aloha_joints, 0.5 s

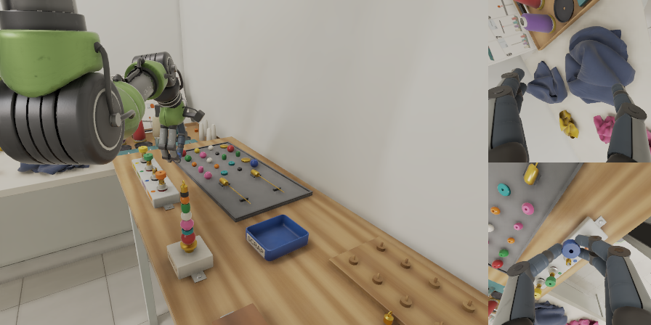R joints -23 -10 108 -8 -59 -166, 444 -79 116, 0 1 -100, -98 -19 0, 18, tips 0 -18 144, 12 16 146, -12 18 146. L joints 28 8 94 -6 -108 -8, 520 467 149, 49 27 -83, -80 -25 -55, 126, tips 0 75 145, 12 -74 147, -12 -74 147. Torso joints 812. Base. Camera -157 -542 419, 84 37 -40, 41 -91 1
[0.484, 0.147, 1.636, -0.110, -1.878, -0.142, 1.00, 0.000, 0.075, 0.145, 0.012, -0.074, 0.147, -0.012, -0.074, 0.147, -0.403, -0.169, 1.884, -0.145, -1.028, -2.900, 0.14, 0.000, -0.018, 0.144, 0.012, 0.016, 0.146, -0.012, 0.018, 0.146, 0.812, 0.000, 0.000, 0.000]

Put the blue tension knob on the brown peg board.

[0.483, 0.147, 1.635, -0.111, -1.878, -0.142, 1.00, 0.000, 0.075, 0.145, 0.012, -0.074, 0.147, -0.012, -0.074, 0.147, -0.055, -0.225, 1.914, -0.150, -1.005, -2.908, 0.03, 0.000, -0.003, 0.138, 0.012, 0.003, 0.141, -0.012, 0.005, 0.141, 0.812, 0.000, 0.000, 0.000]
